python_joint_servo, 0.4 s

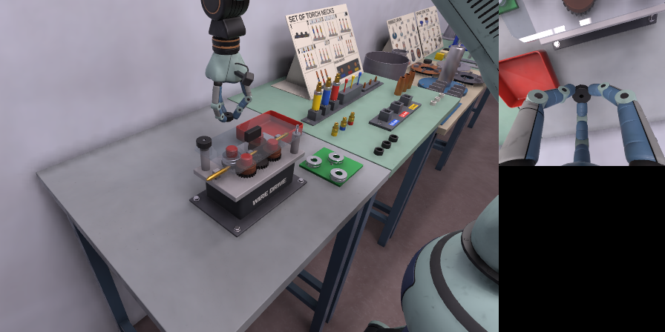R joints -1 36 79 0 58 -45, 572 13 124, -1 0 -100, 69 72 0, 23, tips 0 -20 147, 17 9 146, -16 10 146. Torso joints 292. Base. Camera 68 484 467, 54 -60 -59, -73 -68 3
arm.servo_j([-0.021, 0.628, 1.387, 0.002, 1.016, -0.790])
arm.gripper.move(0.023)
arm.move_thumb(0.000, -0.020, 0.147)
arm.move_index(0.017, 0.009, 0.146)
arm.move_middle(-0.016, 0.010, 0.146)
torso.move(0.292)
base.move(0.000, 0.000, 0.000)

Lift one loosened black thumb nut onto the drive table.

arm.servo_j([-0.025, 0.823, 1.293, 0.005, 0.904, -0.084])
arm.gripper.move(0.008)
arm.move_thumb(0.000, -0.008, 0.142)
arm.move_index(0.006, 0.001, 0.139)
arm.move_middle(-0.005, 0.001, 0.139)
